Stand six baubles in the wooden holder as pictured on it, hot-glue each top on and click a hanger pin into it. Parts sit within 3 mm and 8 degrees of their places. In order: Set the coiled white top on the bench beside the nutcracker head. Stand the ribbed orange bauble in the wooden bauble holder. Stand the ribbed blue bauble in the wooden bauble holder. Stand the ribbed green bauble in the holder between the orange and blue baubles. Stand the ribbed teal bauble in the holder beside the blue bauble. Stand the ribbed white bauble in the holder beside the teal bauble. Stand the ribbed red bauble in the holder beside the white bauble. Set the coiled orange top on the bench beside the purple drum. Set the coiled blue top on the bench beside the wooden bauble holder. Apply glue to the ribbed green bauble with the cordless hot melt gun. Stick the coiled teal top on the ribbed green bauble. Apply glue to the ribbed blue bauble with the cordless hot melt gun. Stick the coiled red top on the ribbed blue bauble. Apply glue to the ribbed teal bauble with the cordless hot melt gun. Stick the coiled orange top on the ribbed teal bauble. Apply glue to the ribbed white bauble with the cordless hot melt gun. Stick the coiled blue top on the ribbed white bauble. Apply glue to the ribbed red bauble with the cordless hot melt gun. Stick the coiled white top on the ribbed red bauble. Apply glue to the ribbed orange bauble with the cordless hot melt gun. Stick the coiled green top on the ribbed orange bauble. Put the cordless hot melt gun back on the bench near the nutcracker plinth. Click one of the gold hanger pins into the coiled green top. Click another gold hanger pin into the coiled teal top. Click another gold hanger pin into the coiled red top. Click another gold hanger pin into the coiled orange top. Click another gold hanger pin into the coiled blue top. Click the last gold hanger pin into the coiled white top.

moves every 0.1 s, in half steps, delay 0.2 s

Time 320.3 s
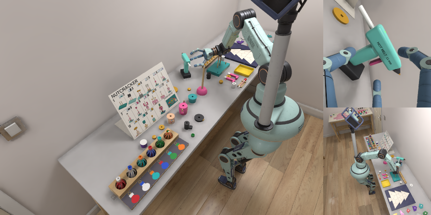C545 R548709589405520478471452583089t500447647i545526647m454526647e615624554

R500478500493494490500t500512500i490495500m511494500
R498456501486492480500t500512500i490494500
R498434496479488472500t500512500i490494500m510494500
R497424490476484465500t500512500i489494500m510494500
R494426476473482460500t500512500i489494500m510494500
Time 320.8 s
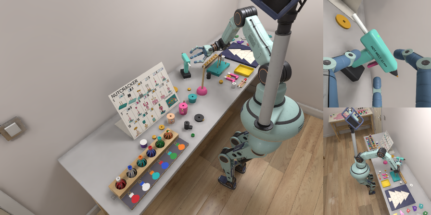C545 R548704589407526474465459584071t500457647i538522647m462522647e615620552

R492432457470482459500t500513500i489494500m511494500
R490452436471484461500t500506500i495497500m509495500
R489470425471482461500t500505500i495497500m505497500
R486486420468482460500t500502499i497498499m502499499
R486498415470482459500t500506498i493496497m505497498
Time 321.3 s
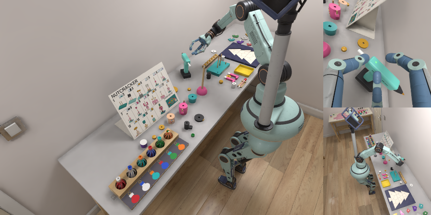C545 R547686577428548449443501582036t500475647i523514647m477513647e612606541

R487508408480486456500t500501500i499499500m501499500
R485514400492488453500
R484518394500490451500t500498501
R484522389506490450500
R483524387508490449500
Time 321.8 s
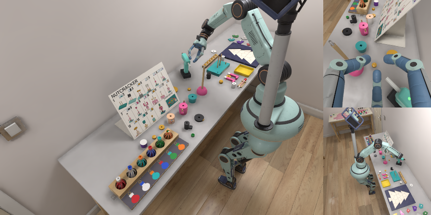C545 R544687554455559433441537572029t500478646i520511646m480511646e604601532

R484524389508492449500
R483524392508492449500
R484524389511492452500
R483526378520498460500
R483526370531502473500
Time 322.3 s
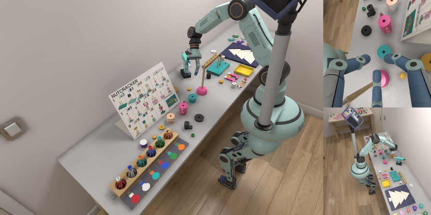C545 R541695521498577436460558571031t500477647i521512647m480511646e594594515

R486526366537504479500
R485528364539504480500
R483530365539504480500
R483530365537504484500
R485530364531506495500
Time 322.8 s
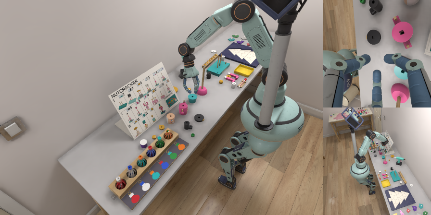C545 R538702490516590460473543586031t500477647i521512647m480511646e589588494

R486532363525510510500
R489536369522510518500
R490542375521510519500
R490554388519510520500
R493562407516508519500
